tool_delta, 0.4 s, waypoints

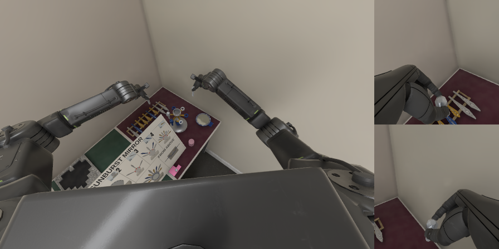R 35 498 502, -47 87 10, 22 1 98, 9, tips 13 23 105, 13 51 106, 6 37 55, -9 35 50, -18 34 45. L -225 520 461, 32 93 19, 51 0 -86, 10, tips 13 -20 104, 13 -48 105, 6 -37 56, -8 -35 50, -18 -34 45. Base. Head -5 61. Camera 780, 0 88 48, 100 1 0

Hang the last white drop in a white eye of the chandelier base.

R506496501499499500491t501507498i501493498m500500500r500500500l500500499 L494499497500501500490t500495499i501505498m500500500r500500500l500500500 B499502502
